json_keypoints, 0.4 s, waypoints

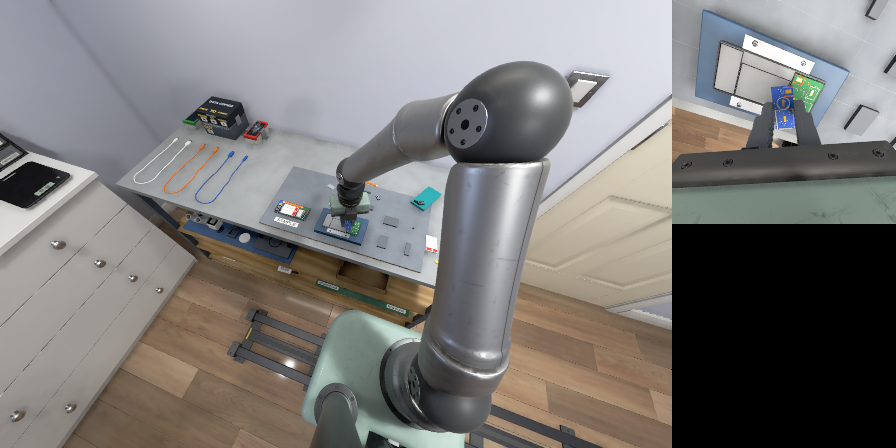R 393 278 71, -1 0 -100, 45 -89 0, 21. Base. Camera -3 174 706, 50 18 -85, 34 -94 0
{"arm": {"points": [393.9, 277.6, 191.3, 383.8, 295.9, 71.3, 402.5, 259.1, 71.3]}, "base": [0.0, 0.0, 0.000]}

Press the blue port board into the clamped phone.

{"arm": {"points": [400.9, 341.4, 186.5, 400.3, 351.4, 66.5, 401.9, 331.5, 66.5]}, "base": [0.1, -0.5, 0.000]}
